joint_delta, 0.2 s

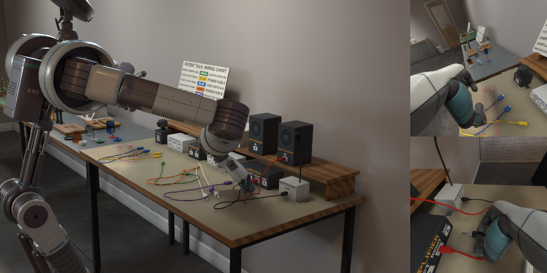R joints 88 41 -105 101 -141 88 4, 713 -238 820, 52 12 -84, -13 -97 -22, 1, tips 24 42 133, 27 70 136, 9 56 79. L joints 125 78 -122 123 -129 95 -37, 572 511 1036, 25 0 -97, 0 -100 0, 20, tips 24 -30 134, 25 -87 135, 8 -54 93. Torso joints 523. Base. Camera -589 -1731 1571, 57 78 -26, 81 -59 0

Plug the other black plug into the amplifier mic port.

R502492507482519501490499t505526484i506475482m500500500 Lt500500500i500500500m500500500 B500500500
